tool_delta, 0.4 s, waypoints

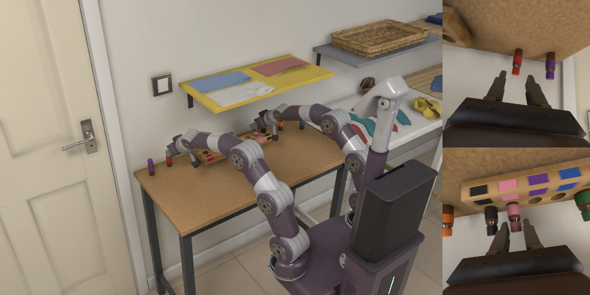R 147 939 1641, -43 63 65, -83 0 -55, 31. L -212 922 1400, -41 65 64, -84 0 -55, 42. Base. Camera 1027, -1 54 84, 100 2 0

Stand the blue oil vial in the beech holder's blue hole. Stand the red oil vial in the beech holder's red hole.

R502500465500500500498 L500500500 B500500500
